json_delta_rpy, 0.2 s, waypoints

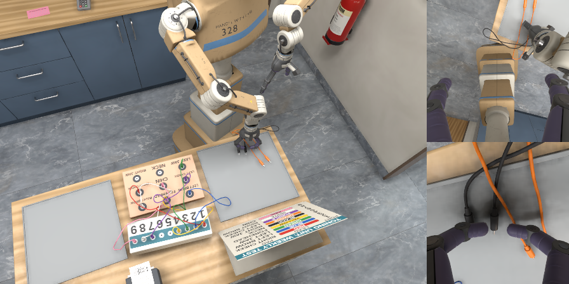R 406 -176 21, 18 -14 -97, 60 80 -1, 23, tips 0 -20 130, 0 19 130. L 347 -18 348, 0 0 -100, 0 -100 0, 126, tips 0 75 146, 0 -74 147. Base. Camera 781 -765 1310, -35 33 -88, 65 76 3

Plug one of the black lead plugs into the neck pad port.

{"right": {"position": {"x": 9.3, "y": 12.6, "z": -17.6}, "rotation": {"roll": 0.1, "pitch": -0.3, "yaw": 0.1}, "grip": 0.08, "thumb": {"thumb_x": 0.0, "thumb_y": 7.1, "thumb_z": -0.3}, "index": {"index_x": 0.0, "index_y": -6.9, "index_z": 0.0}}, "left": {"position": {"x": -0.4, "y": 0.0, "z": 0.0}}, "base": {"forward": 0.0, "left": 0.1, "turn_left": 0.0}}
